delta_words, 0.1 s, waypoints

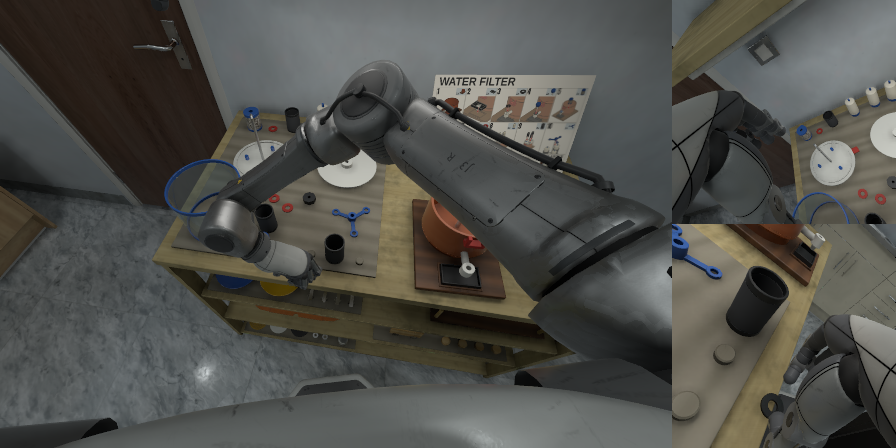R -91 640 286, 0 100 0, 99 0 -16, 19, tips 16 26 122, 17 75 124, 7 47 80, -11 44 71. L -183 114 425, 0 100 0, 10 0 -100, 104, tips 9 10 133, 25 -112 135, 6 -113 135, -11 -113 131. Base. Head -6 55. Camera 668, 0 83 56, 100 0 0

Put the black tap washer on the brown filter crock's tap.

R right 1 down 9 tipaway 0 close 1t500500500i500500500m500500500r500500500 L right 0 tipaway 0 E500500
